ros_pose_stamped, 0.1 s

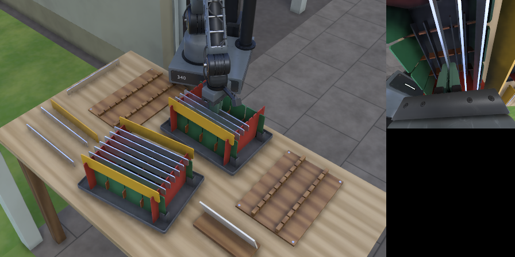R 395 138 951, 0 0 -100, 90 -43 0, 3. Base. Camera 1472 341 1952, -68 -18 -71, -26 97 0
pose: {position: {x: 0.3949, y: 0.1382, z: 0.9511}, orientation: {x: 0.847, y: 0.532, z: 0.001, w: 0.001}}
gripper: {position: 0.0025}
base: {forward: 0.0000, left: 0.0000, turn_left: 0.000}

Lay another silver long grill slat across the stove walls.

pose: {position: {x: 0.3940, y: 0.1379, z: 0.9501}, orientation: {x: 0.845, y: 0.535, z: -0.001, w: 0.001}}
gripper: {position: 0.0154}
